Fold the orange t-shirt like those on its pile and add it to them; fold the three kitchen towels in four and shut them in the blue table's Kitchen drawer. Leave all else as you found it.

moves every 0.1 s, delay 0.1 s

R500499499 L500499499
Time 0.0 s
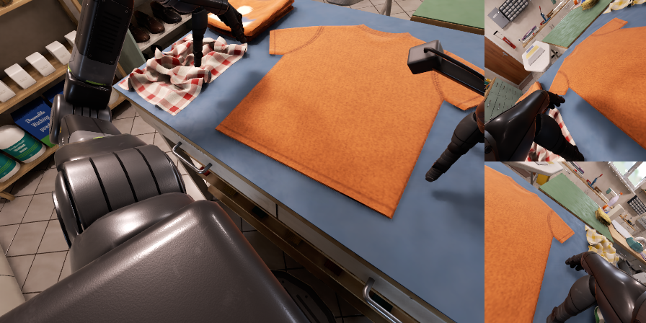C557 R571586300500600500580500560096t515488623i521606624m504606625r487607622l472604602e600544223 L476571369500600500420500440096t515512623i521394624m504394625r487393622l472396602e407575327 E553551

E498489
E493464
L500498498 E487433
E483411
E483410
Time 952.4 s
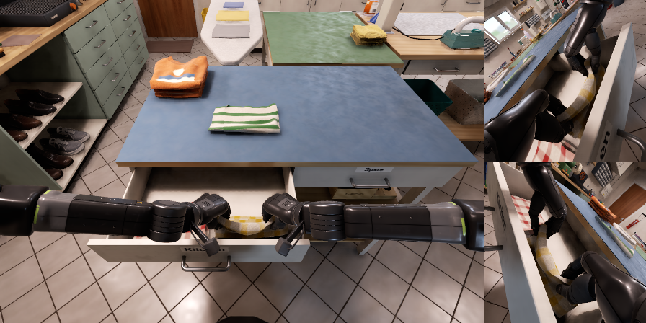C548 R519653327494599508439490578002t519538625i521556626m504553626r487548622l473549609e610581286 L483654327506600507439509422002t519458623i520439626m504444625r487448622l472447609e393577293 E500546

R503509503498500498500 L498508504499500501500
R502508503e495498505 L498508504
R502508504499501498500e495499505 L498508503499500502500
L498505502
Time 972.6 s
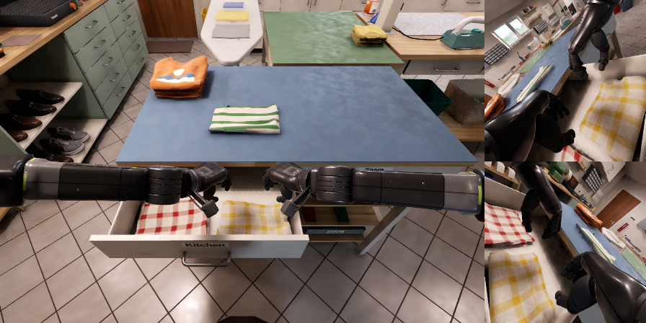C548 R521634343489598515441482579030t515525624i521570625m504571625r488569622l473571609e612568289 L483633343511598515441518421029t515474624i521431625m504430625r487431622l472429610e392563296 E500546

R501470511504501503500t500499500i500501500m500501500 L500470511504499497500t499500500i501500500m500501500r500502500
R501470514504501503500t500505499i500498499m500499499r500497500l500497500e503486500 L500470514504499497500t500494499i500503500m500501500r500502500l500502500
R501471517504501503500t500501500i500497500m500496500e500486502 L500471517504499497500t499500500i500499500m500499500
R501473519504501503500t500501500i500499500m500499500r500498500l500498500e500487502 L500473519504499497500t501496500i500502500m500501500r500502500l500502500
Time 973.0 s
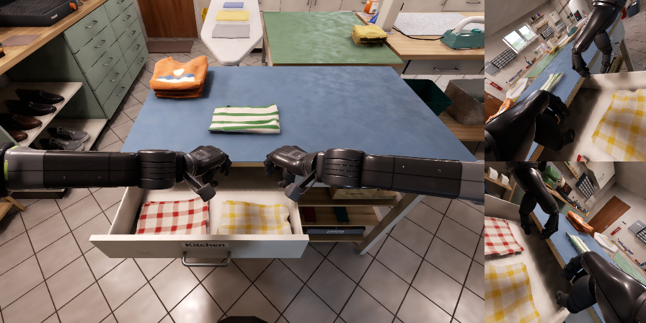C548 R522622348486597520443475578025t515528624i521568625m504569625r488566622l473568609e613563288 L484622348515597520443525422024t515471624i521433625m504431625r487433622l472431610e391558295 E500546

R501475521504501503500t500505499i500497500m500498500e500489502 L500474522505499497500t500500501m500502500r500502500
R501477521504501503500t500502500i500497500m500497500 L501477521504499497500t500499500i500501500m500501500
R501485514503501502500t500503500i500498500m500498500 L500485513503499498500t501492498i500504499m500503499
R500493505t500508498i500496499m500497499 Lt500499500i500499500m500500501
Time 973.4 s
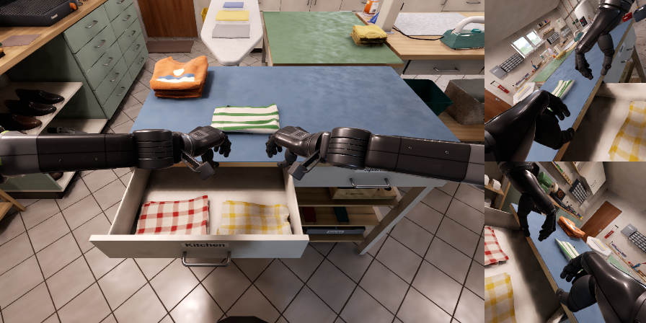C548 R522614356483595525445470578020t515530624i521565625m504566625r488565622l473567609e612559289 L484614356518595525445531422021t515469624i521434625m504433625r487435622l472433610e391555295 E500546

Rt500499500i500500501m500499500 Lt500494499i500502500m500501500
Rt500503500i500497500m500498500 L500499499t499504501i500500501m500501500
Rt499495502i500501501m500500501 Lt500498500i500501500
R499498508502501501500t500502500i500498499m500499500 L502498509501499499500t500504501m500502500
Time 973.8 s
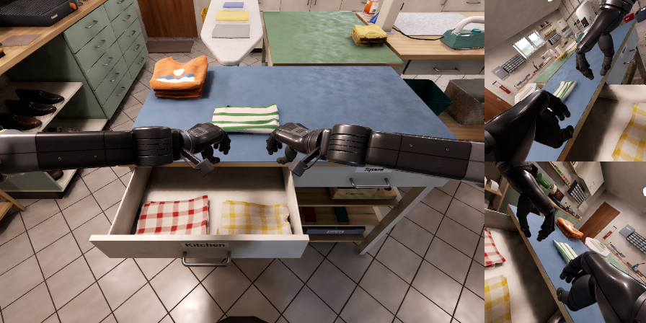C548 R522614356482595525445469578016t515532624i521563625m504564625r488565622l473567609e613560289 L484614356518595525445531422018t515468624i521435625m504434625r487435622l472433610e391555295 E500546

R499496523504502502500t500497501i500502500m500501500 L505497524503498498500
R498496535505503503500 L507496536505497497500e516505512
R499496539506504503500 L508495540506497497500e517506512
R498496538506504503500 L507496539506496496500e517509511
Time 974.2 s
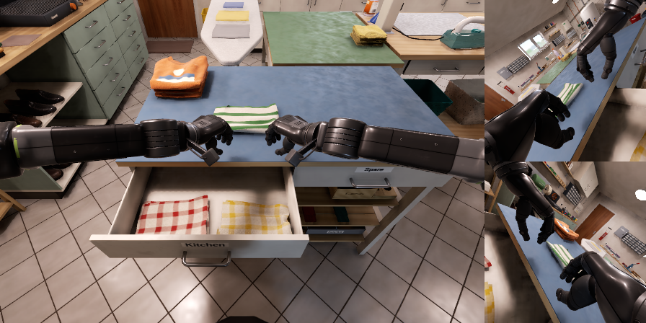C548 R521613368480593531449463578020t515530624i521564625m504565625r488565622l473567609e609562292 L486613368520593531449537422019t515470624i521436625m504436625r487435622l472433610e396557299 E500546

R499496536506504504500m500499500 L506496537506496496500
R499497535506504504500 L505498535507496496500
R499498534506504504500 L505498534507496497500
R499499533506504503500 L505499534506496497500
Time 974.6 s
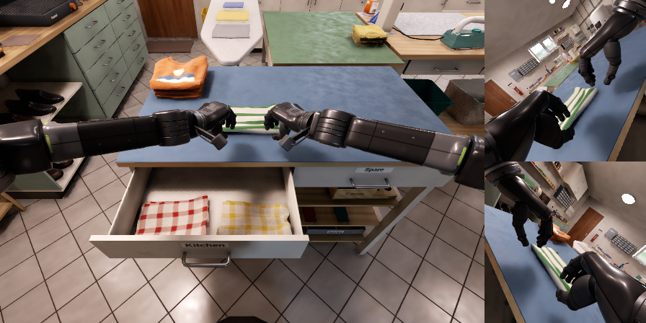C548 R521612382477589539455455577020t515530624i521565625m504564625r488565622l473567609e603566296 L489612383522589539455545423020t515470624i521436625m504436625r487435622l472433610e403562302 E500546

R500499533507504503500 L504499533506496496500
R501500533506504503500e483510509 L503500533506497496500
R501501534505503503500 L502501533506497497500
R501502536505503502500 L501502534505497498500
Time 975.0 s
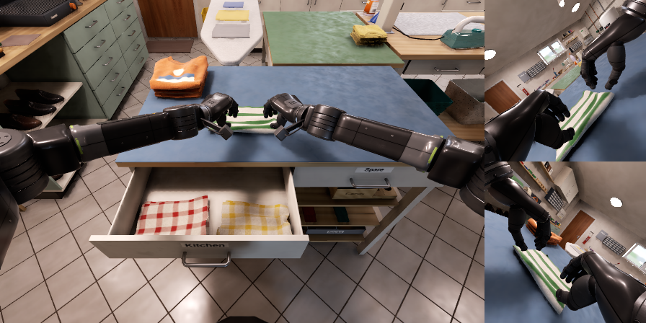C548 R521612396476585546461448576020t515530624i521565625m504564625r488565622l473567609e596570300 L490612397525585546460552425020t515470624i521436625m504436625r487435622l472433610e410568305 E500546

R502505537505504502500 L500506535505496498500
R502507535505504502500 L500507534505496498500
R502508532505504502500 L500509531505496498500
R501508526505503502500 L500508525505497498500
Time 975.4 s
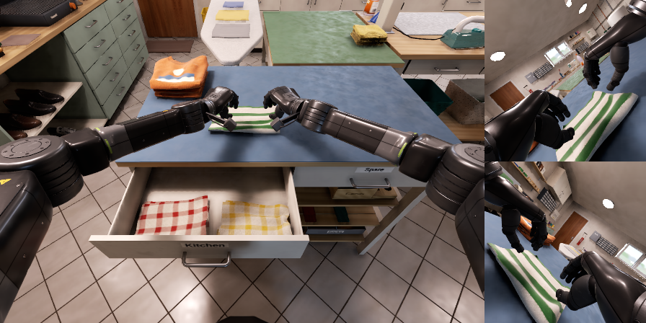C548 R522615410476582552466442574020t515530624i521565625m504564625r488565622l473567609e586574304 L491615410524582552465558426020t515470624i521436625m504436625r487435622l472433610e421574308 E500546

R501509519505503502500 L499509517504497498500
R501509511 L499509510503497499500
R500509505502502501500 L499509504
R500508502 L500509501
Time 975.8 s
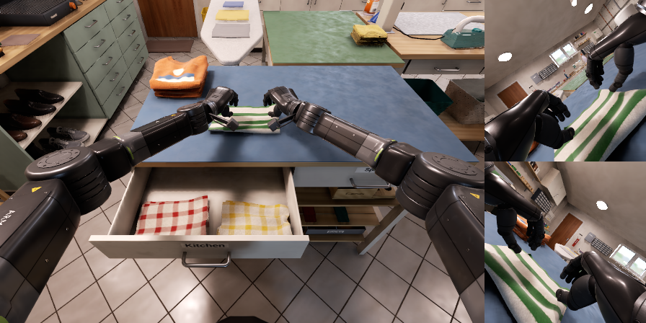C548 R522619416476579556469439573020t515530624i521565625m504564625r488565622l473567609e579580304 L490619416524579556469561427020t515470624i521436625m504436625r487435622l472433610e428580307 E500546

R500510501 L500508501501500500500
R501510501 L500509501
R500509500 L500509500
R499510500 L500511499
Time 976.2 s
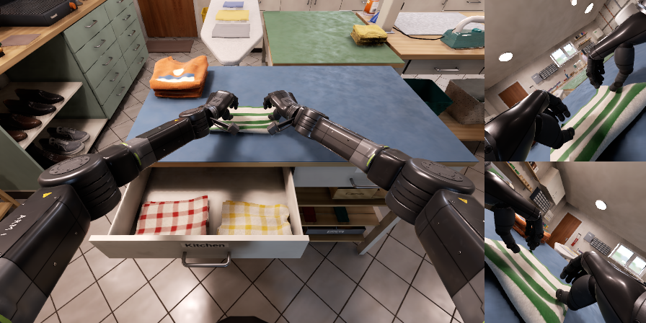C548 R522623417476579557470438573020t515530624i521565625m504564625r488565622l473567609e576584304 L491623417524579556469561427020t515470624i521436625m504436625r487435622l472433610e431583307 E500546

R500511500 L499511499
R499508499 L499508499
hold
Lt500502500
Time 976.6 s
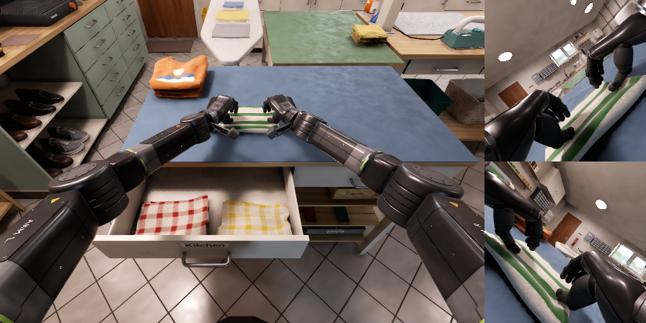C548 R522626418476579557470438573019t515530624i521565625m504564625r488565622l473567609e574586304 L490626417524579557469561428018t515469624i521436625m504436625r487435622l472433610e433586306 E500546

R500500499
Rt500498500
R500500499 L500500499t500504501
L500501499
R500501498 L500501498t500505501
R500501497t500497501 L500501497
R500501495 L499501495
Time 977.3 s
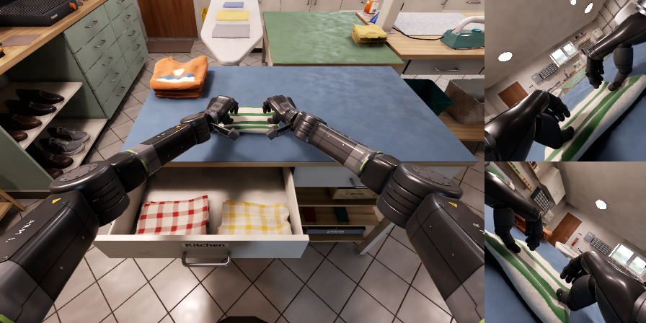C548 R522627417476579557470438573018t515531624i521565625m504564625r488565622l473567609e574586304 L490626417524579557469561428018t515468624i521436625m504436625r487435622l472433610e433586306 E500546

R499500493t500495501 L499501492t500506501
R499500490 L499501490t500507502
R499500488t500493501 L499501488t500508502e489503497
R500500487 L499501486e487503496
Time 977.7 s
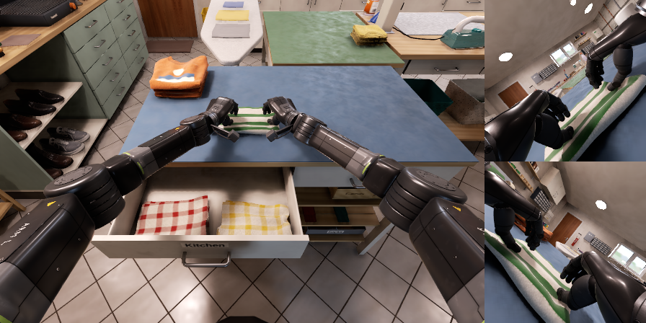C548 R522627415476579557470438573017t515532624i521565625m504564625r488565622l473567609e577589302 L490626414524579557469562428017t515468624i521436625m504436625r487435622l472433610e429588305 E500546

R499500485t501493501 L499501483t501509502e484504494
R499500483t501493502 L499501482t501509502
R500500481t501493502 L499501480t501510502
R500500480 L499502478
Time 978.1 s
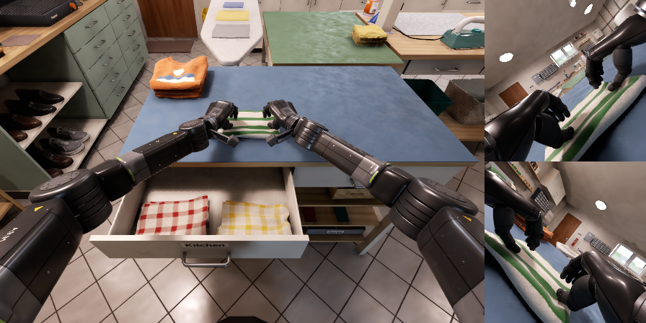C548 R522627410476579557470438572018t515531624i521565625m504564625r488565622l473567609e582592298 L490626409524579557469562428018t515469624i521436625m504436625r487435622l472433610e422589302 E500546

R499501478t501493501 L498502475
R499501478t501492501 L498502476t500510501
R499501485 L499502484
L499502492
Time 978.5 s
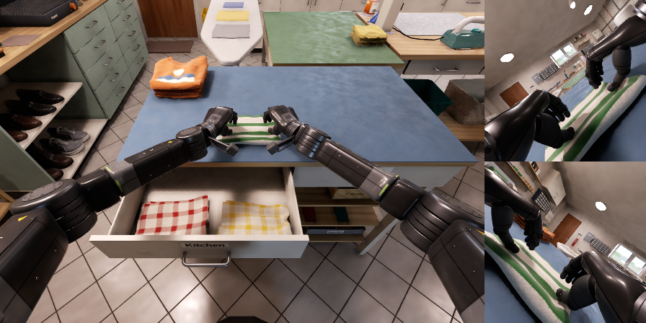C548 R521626402476578557470438572019t515530624i521565625m504564625r488565622l473567609e587596294 L490626400524579557469562428019t515470624i521436625m504436625r487435622l472433610e416592299 E500546

hold
hold
R500501498t500493502 L500502498
R499501493 L499502493
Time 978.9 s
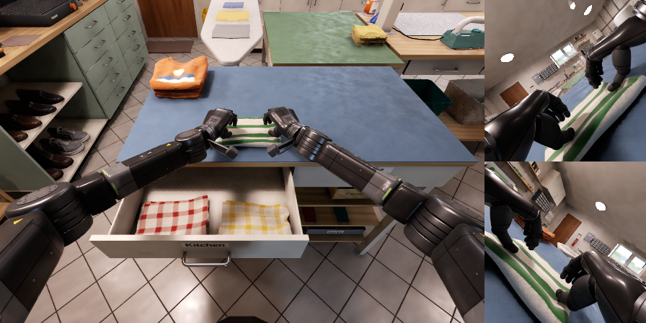C548 R522626401476579557470438572020t516529624i521565625m504564625r488565622l473567609e587596294 L490626400524579557469562428020t515470624i521436625m504436625r487435622l472433610e416592299 E500546

R499502487e508502495 L499502486t501509502
R499502483t500492501e510503493 L499502482
R500501482e509504492 L499502481
R499501483e507506491 L499502481
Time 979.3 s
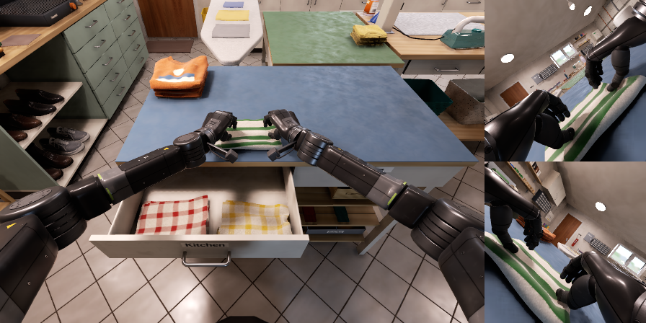C548 R521626396476578557470438572019t515530625i521565625m504564625r488565622l473567609e591596291 L490626394524579557469562428020t515471625i521436625m504436625r487435622l472433610e412593297 E500546

R500501484e507506491 L499503481
R499502483e507506491 L499503482t500509501
R499501483t500492501e507506491 L499503482
R499501483 L499502481
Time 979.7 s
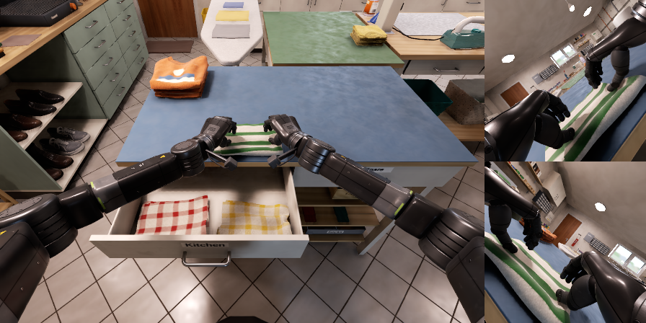C548 R521626390476578557470438572020t515529624i521565625m504564625r488565622l473567609e594599288 L489626388524579557469562428020t515471624i521436625m504436625r487435622l472433610e409595294 E500546

R500501483 L499502481
R499501483 L499502482e491502493
R499502483 L499503481e492502493
R499501483t500493501 L499502481e492503493
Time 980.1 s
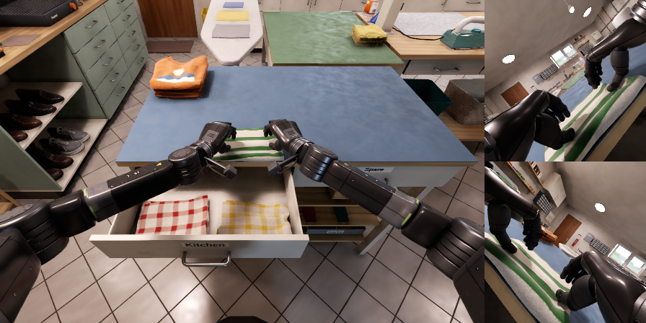C548 R521626384476578557470438572020t515529624i521565625m504564625r488565622l473567609e596600284 L489626382524579557469562428021t515471624i521436625m504436625r487435622l472433610e405596291 E500546

R500501484 L499502482e493504492
R500501488 L500502488e495503495
Le498501498
Rt500494501
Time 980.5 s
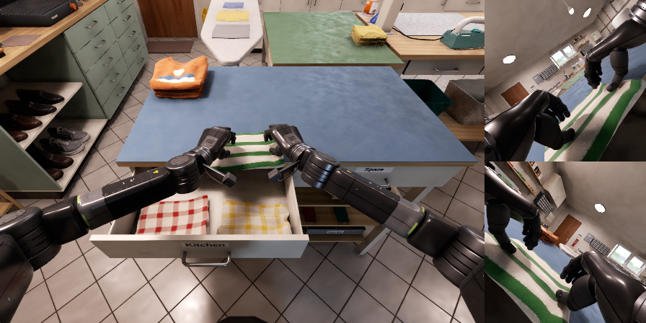C548 R521626380476578557470438572021t515529624i521565625m504564625r488565622l473567609e598601282 L489626377524579557469562428021t515472624i521436625m504436625r487435622l472433610e403597289 E500546

Lt500507501
L499503498
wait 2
Rt500494501 L500502498
R500501497
R500501493 L500502497t500507502
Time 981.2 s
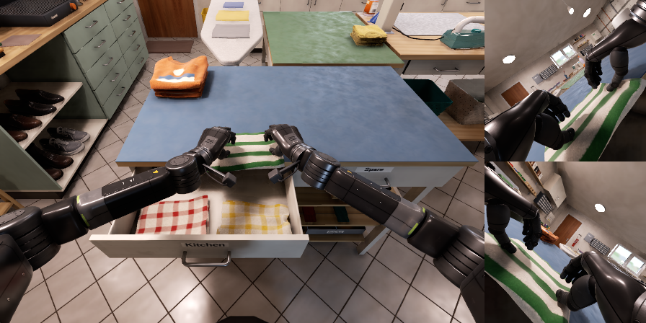C548 R521626380476579557470438572020t515529624i521565625m504564625r488565622l473567609e598601282 L489626377524579557469562428021t515471624i521436625m504436625r487435622l472433610e403597289 E500546

R500501490 L500502496
R499501490t500494501
R499499493t500492501i500502500m500502500r500502500l500502500 L500501497t500510501i500498500m500498500r500498500l501498500
R499496497499499500500 L500497498
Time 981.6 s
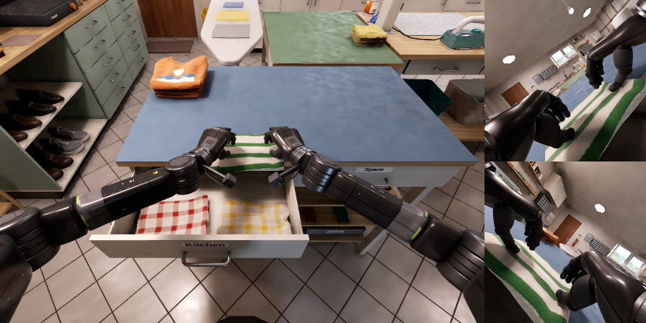C548 R521626377476579557470438572021t515528624i521565625m504564625r488565622l473568609e599602280 L489626377524579557469562428020t515471625i521435625m504435625r487435622l472432610e403597289 E500546

R499492499t501490501i500503500m500504500r500504500l500503500 L500493498500501500500t500513500i500497500m500496500r500496500l500497500
R499488500500499500500t501491501 L500489499500502500500
R500486497501498500500t501490500i500505500m500505500r500505500l500505500 L501487497t500510500i500495501m500495500r500495500l500496500
R501485493502498500500t500497500m500504500 L500485493501502499500t500507500l500496500
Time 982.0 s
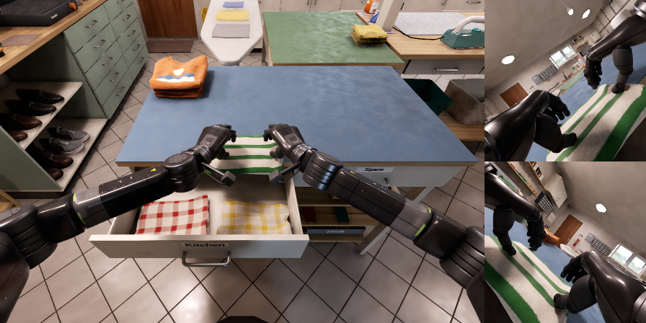C548 R520622377475579556468438572035t516518625i521569625m504569625r488570622l473571609e601600281 L489622376525579556468562428037t515483625i521432625m504431625r487430622l472429610e402595289 E500546

R502486487502498501500t500501499i500505500m500505500r500505500l500505500 L500486488502502499500t500501499i500494500m500494500r500494500l500494500
R503486482503498501500t499502499i500504500m500505500r500504500l499504500 L499486483503503499500t500497499
R503488478502497501500t499499499i500505500m500506500r500505500l499505500 L499488480503503499500t500498499i500494499m500495500r500495500l500494500
R502490477502497501500t499497500i500505500m500505500r500505500l500505500 L498490480502503499500t500501500i500495500m500496500r500496500l500495500e488498491
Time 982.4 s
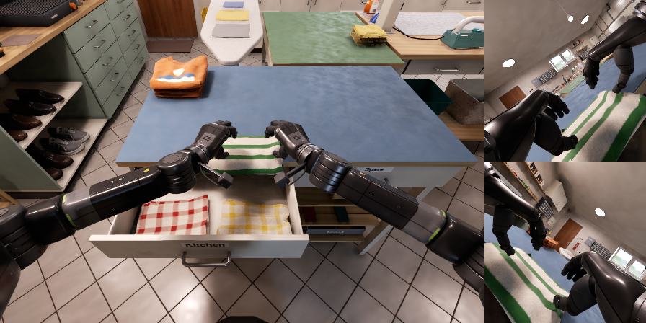C548 R521618371473577558467436569042t515518624i521575625m504575625r488575622l472577609e605599278 L489617371528577558466564431043t515483624i521425625m504425625r487424622l472423610e398594287 E500546

R500492478502497501500t500496500i500505500m500504500r500504500l500505500 L500493480502503499500t500504500i500494500m500495500r500495500l500494500e490499492
R499496480502497501500t500495500i500506500m500505500r500505500l500505500 L500496480502503499500t500505500i500495500m500495500r500495500l500495500e491500492
R497497481502497501500r500504500l500504500 L501498480502503499500i500496500m500495500r500495500
R497498481502497501500t500494500i500506500m500506500r500507500l500505500 L501497481502502499500t500506500i500495500m500494500r500494500l501497500
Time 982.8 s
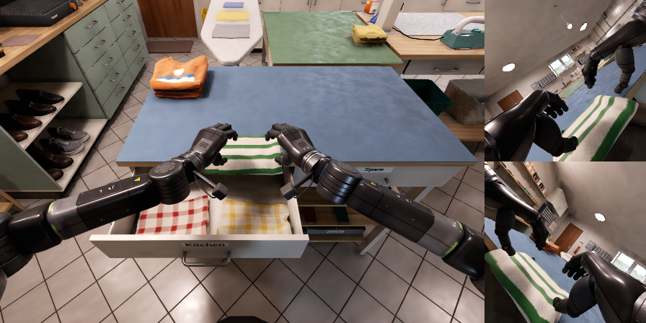C548 R521616363469575559465434566053t515513624i521581625m504581625r488581622l472584609e609599273 L489616363531575559464566434054t515488624i521419625m504419625r487418622l472416610e394594284 E500546

R497498483t500496500i500503500m500504500r500504500 L502497483501502499500t500504500m500496500r500496500l500497500
R498499486501498501500t500493500i500507500m500507500r500507500l500505499 L501499486501503499500t500507500i500493500m500494500r500494500l501497500
R499501490501498501500t500496500i500503500m500503500r500503500l500503500 L500501490501503499500t500503500i500497500m500497500r500497500l500496499
R500505493502498501500t500495500i500504500m500504500r500504500l501501500 L500506493502502499500t500504500i500496500m500496500r500496500l500496499
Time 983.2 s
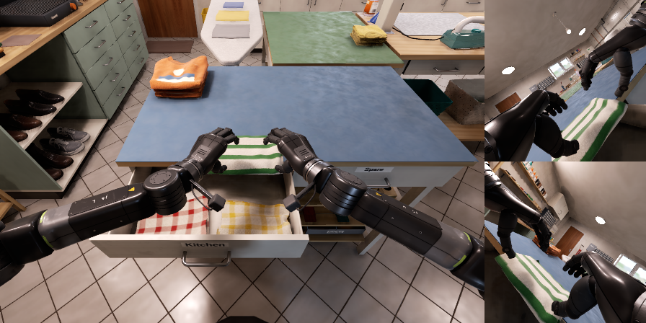C548 R520615358467573559464432564066t515506624i521588625m504588625r488588622l472590609e610601270 L490616358534573559463568437067t515494624i521412625m504412625r487412622l473411609e392596281 E500546

R500511496502499501500i500503500m500503500r500503500l500503499 L500511496m500497500r500497500l500497499
R499518497502499501500e496512490 L500518497502500499500t500502500
R499522498t500498500 L500522498502500499500t500502500i500498500l500498499
R499525498502499501500 L500525498502501498500
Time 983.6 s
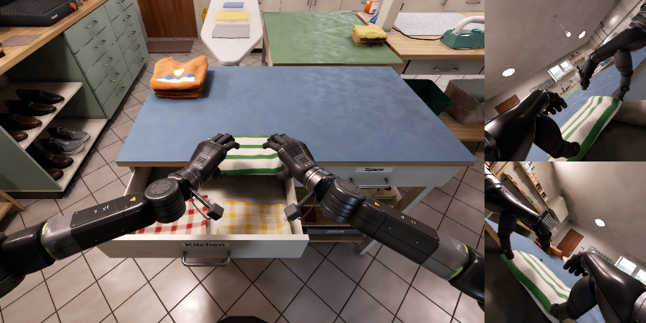C548 R520622357465572560464430562072t515503624i521590625m504590625r488591622l472592608e609605266 L490622357535571560463570439071t515496624i521410625m504410625r487409622l473408608e393601277 E500546

R500522498i500501500m500501500 L499522499m500499500r500499500l500498499e505515488
R500520498502499501500 L499519498502501499500l499497499e505513490
R500513500 L500514500
R500511503 L500511502
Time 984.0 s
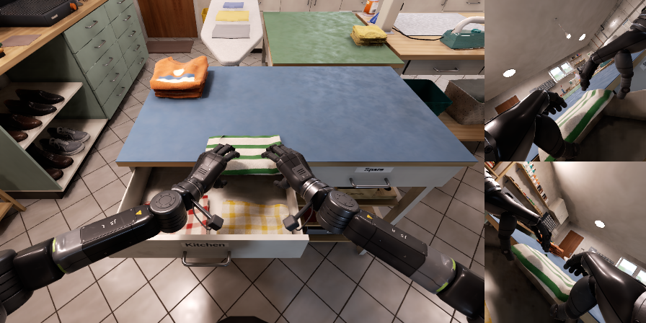C548 R520630356464570561464429560074t515502624i521591625m504591625r488591622l472593608e605611261 L490630357537570561464572441073t515497624i521409625m504409625r487408622l473409608e395606273 E500546

R500505507 L500505507
R501504510r500501500 L500503510
R501501510 L500502510
hold
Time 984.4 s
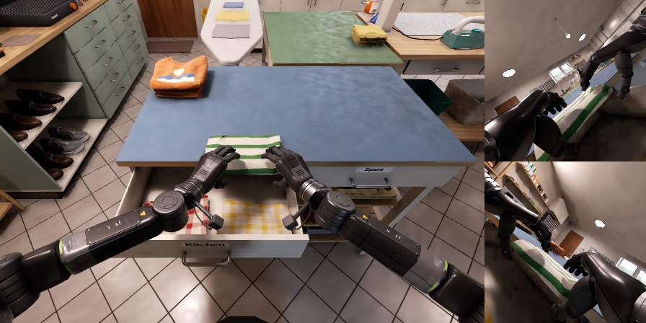C548 R520632360464570562464428560074t515502624i521591625m504591625r487592622l472593608e604612262 L490632360537569562464572441073t515497624i521409625m504409625r487408622l472408608e397608273 E500546

hold
L500499499
hold
R500500500 L500499501
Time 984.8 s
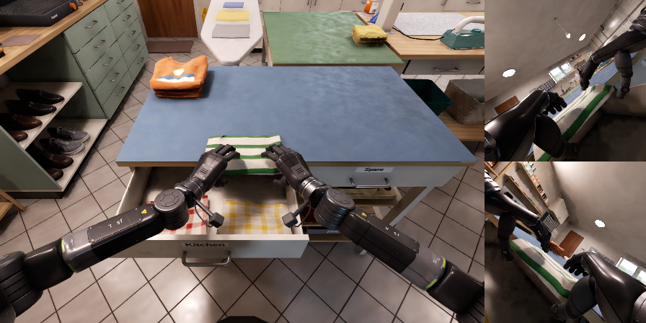C548 R520632360463570562464428560074t515502624i521591625m504591625r487592622l472593608e604612263 L490632360537569562464572441073t515497624i521409625m504409625r487408622l472408608e397608274 E500546

R500501506 L500500506
R500502511 L500501511
R500501516 L501501515
R500499517 L501500517
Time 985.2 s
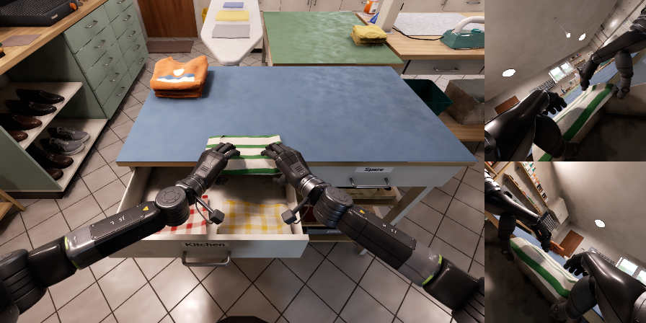C548 R520633364463570561464428560074t515502624i521591625m504591625r487592622l472593608e602612265 L490632364537570561464572441073t515497624i521409625m504409625r487408622l472408608e399608275 E500546

R501497515 L501498515
R500497511t500502500i500497500m500498500r500499499l500498501 L500497512t500498500i500502500m500502500r500502500l500501500
R500497506t501505500i500498500m500499500r500494499l500495501 L499497506t500495500i500503500m500501500r500507500l500505501
Rt500502500i500498500m500498500r500499500l500496501 L498496502t500497500m500502500r500501500l500502501
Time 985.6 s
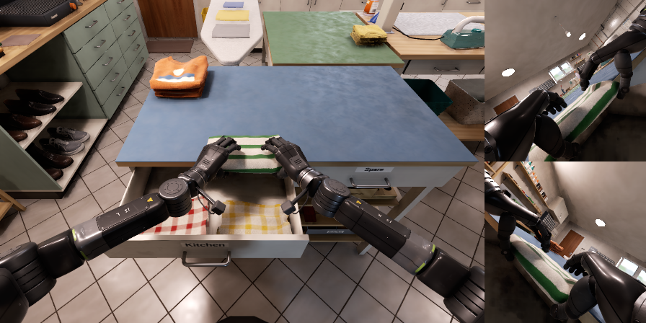C548 R520632369463570561464428560071t515504624i521589625m504590625r487590621l472591609e600611268 L490632369537570561464572441070t515496624i521411625m504410625r487411622l473412609e401607278 E500546

R501497499t500502500i500499500r500495500l500496501 L498497498t500497500i500502500r500505500l499502500
R501497497t500507500i500495500m500497500r500495500l500497500 L499496497t500493500i500505500m500503500r500505500l499501499
R502496497t500505500m500495500r500495500l500498500 L499497497t500496500m500505500r500504500l500500499
R501496497t500505500i500495500m500495500r500496500l500497500 L499496498t500495500i500506500m500505500r500504500l500498499
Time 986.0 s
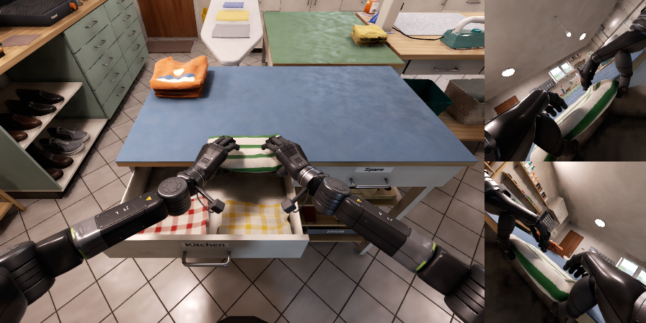C548 R521631369464570562464428560061t515510624i521585625m504587625r488584621l473586609e601610268 L490631369537570562464572441060t515490624i521415625m504413625r487416622l473418611e400607278 E500546

R501497497t500503500i500495500m500495500 L499496498m500505500l499497498
R501497497t500504500i500495500m500495500r500495500l500495500 L499496497t500496500i500505500m500505500r500504500l499497498
R502497497t500504500i500495500m500495500 L498497497m500505500l499496498
R502496497t500502500i500499500m500499500r500495500l500495500 L498497497i500502500m500501500r500505500l499500498
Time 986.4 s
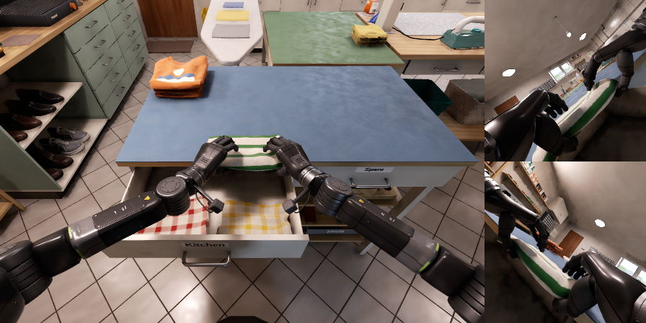C548 R521630368463570562464428560052t515513624i521580625m504581625r488579622l473581609e602610268 L489630368537569562464572441051t515486624i521421625m504419625r487420622l474418611e399606278 E500546

R501496497t500508500i500496500m500498500r500496500l500496500 L498497497t500492500i500504500m500502500r500505500l499505498
R501497497t501514498i500493499m500497499r500496500 L499497497t500496500i500505500m500505500l499497498
R501496498t501517497i500490499m500495499r500497500l500497500 L499497497t500496500i500505500m500505500r500504500l499500499
R501497498t501515497i500491499m500493499r500495500l500496500 L499497497t500497500i500505500m500505500r500506500l500504500
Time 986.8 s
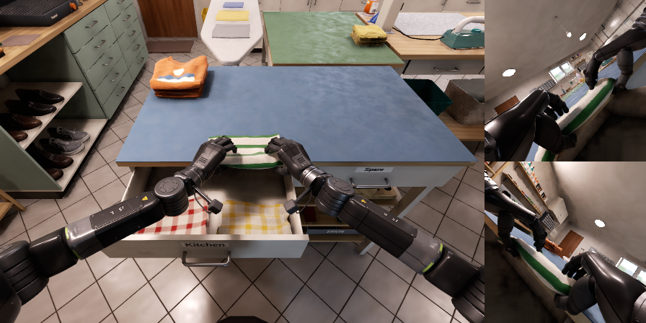C548 R522629367464570562464428560034t516526623i521572625m504577624r488575622l473577609e603609268 L489629367537570562464572441042t515481624i521426625m504424625r487425622l472417609e399606277 E500546

R501497497t500510498i500492499m500493500r500495500l500495500 L498497497t500496500i500504500m500505500l500511500e496496501
R501498497t500507499i500494499m500494500r500494500l500494500 L498497497i500504500m500505500r500506500l500506500
R502498497t500506499i500494499m500495500r500494500l500494500 L498498498t500496500i500504500m500505500l500505500
R502498497t500505499i500495499m500495499r500495500l500495500 L498498498t499496500i500504500m500505500r500505500l500505500
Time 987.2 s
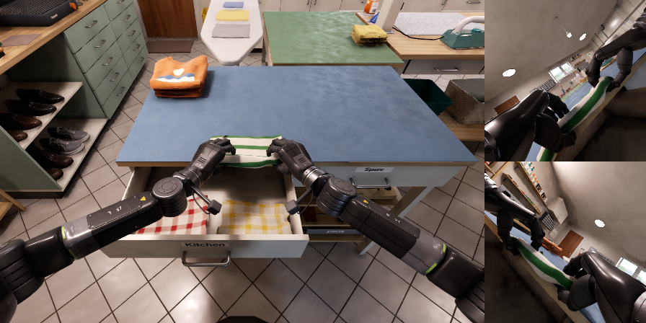C548 R522629366463570562464428560015t517536621i521564624m504570624r488568622l473570609e604608267 L488629367537570562464572441032t516477624i521431625m504430625r487432622l472427609e397604277 E500546

R502499497t500505499i500495500m500496500r500496500l500496500 L498499497t499496500i500504500m500505500
R502499497t500505499i500496500m500496500r500496500l500496500 L498499497t500494500i500504500m500505500r500506500l500505500
R501499497t500505499i500496499m500497500r500496500 L498499497i500504500m500505500l500505500
R501499497t500505499i500495499m500497500r500496500l500497500 L498499497t500493500i500504500m500505500r500506500l500505500
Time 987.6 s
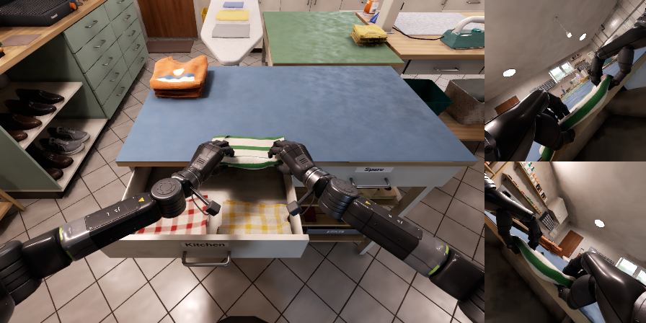C548 R523629366463570562464428560008t517539621i521562624m504564624r488564622l473565609e605608266 L488629366537570562464572441021t515472624i521436625m504436625r487438622l472433609e397604277 E500546

R501499497t500506499i500494499m500497500r500496500l500497500 L498499497i500505500m500505500l500506500
R502499498 L499500497t500495500i500505500m500505500l500505500
R501499498t500506498i499493499m500497500r500497500l500497500 Li500503500m500501500
Rt500507498i499492498r500497500l500497500 Lt500492498i499504499m500502499r500504500l501505500
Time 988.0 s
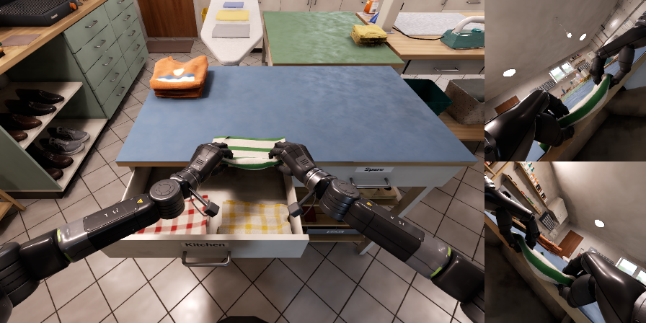C548 R523629365463570562464428560005t517541622i521561625m504562624r488560622l473562609e605608266 L487629365537570562464572441013t516467625i521439626m504441626r487442622l472440609e396605276 E500546

R500500499m500497500 Lt501485495i499508497m500504498l500505500
Rt500507497i500492497m500497499r500497500l500498500 Lt501482493i499511496m500506498
Rt500508497i500491497l500498500 L499499499t501484494
R501499499
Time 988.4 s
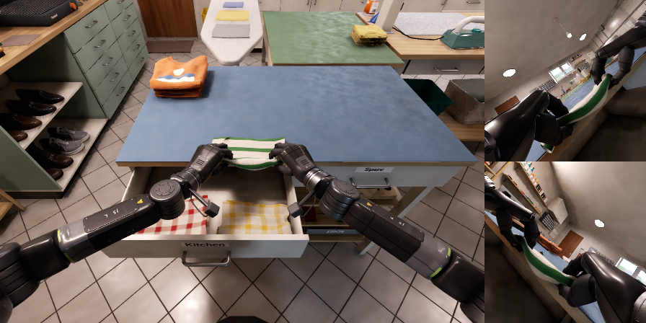C548 R523629365463570562464428560004t517541622i521560625m504560624r487557622l473558609e605609266 L487629365537569562464572441006t515462623i521440625m504442625r487445622l472445609e396605276 E500546

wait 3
Lr500501499
hold
hold
R501497499 L499498499
R501495499 L500495499
R501492500 L500492500
R501491500 L500491500
